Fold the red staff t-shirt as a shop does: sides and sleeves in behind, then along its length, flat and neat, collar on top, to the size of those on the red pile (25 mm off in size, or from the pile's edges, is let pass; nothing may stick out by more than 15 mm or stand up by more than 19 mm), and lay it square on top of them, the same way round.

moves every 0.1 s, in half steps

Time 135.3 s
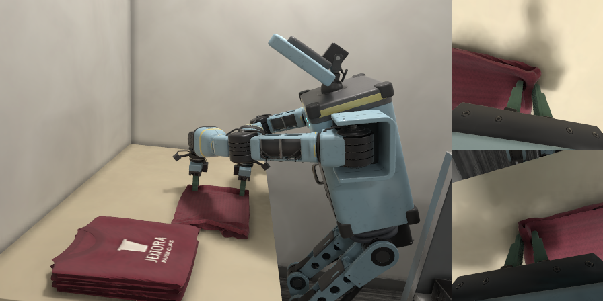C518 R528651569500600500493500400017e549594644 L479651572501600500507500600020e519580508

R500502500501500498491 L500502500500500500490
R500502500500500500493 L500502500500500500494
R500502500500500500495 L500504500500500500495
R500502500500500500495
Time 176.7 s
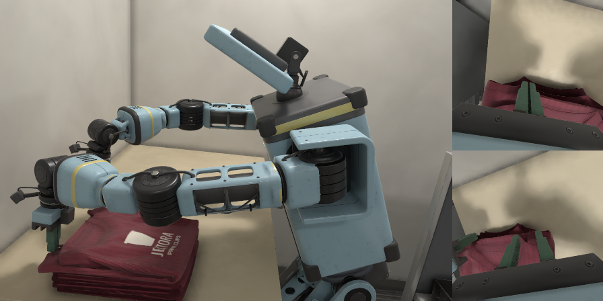C518 R403626481482597484506517598030e471564540 L398639437492600495507505600002e471578406

L501502506
L503502507
L501502506
L501502506
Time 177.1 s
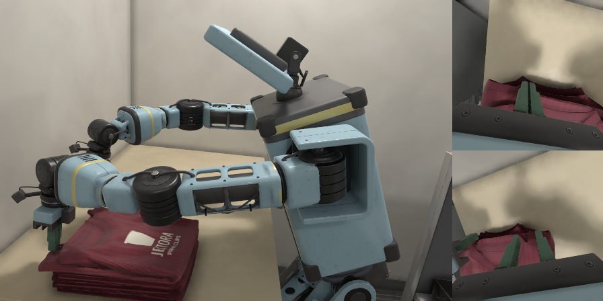C518 R403626481482597484506517598030e471564540 L398639438492600495507505600002e471578406

L500502507
L501502506
hold
hold
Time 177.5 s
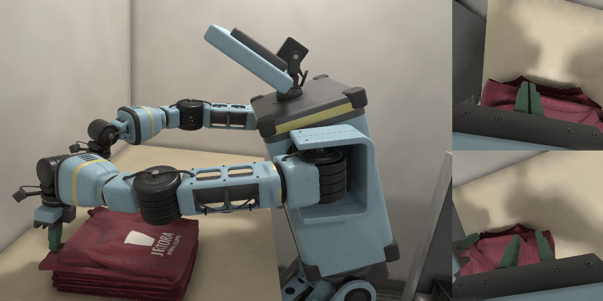C518 R403626481482597484506517598030e471564540 L398639439492600495507505600002e471578407

hold
L500500500500500500510
L500498500500500500508
L500498500
